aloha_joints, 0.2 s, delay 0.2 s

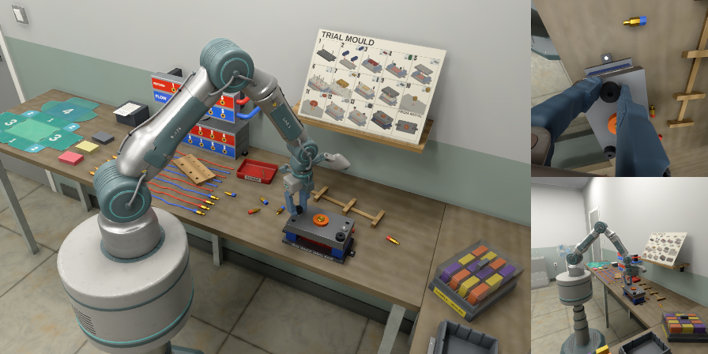R joints 23 41 107 2 28 81, 542 -210 121, 8 -2 -100, 96 -26 9, 29. Torso joints 307. Camera -377 -811 1059, 62 51 -60, 65 -76 2
[0.397, 0.711, 1.864, 0.034, 0.480, 1.412, 0.32, 0.307]

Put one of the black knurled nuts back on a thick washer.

[0.387, 0.713, 1.860, -0.115, 0.506, 2.434, 0.22, 0.307]
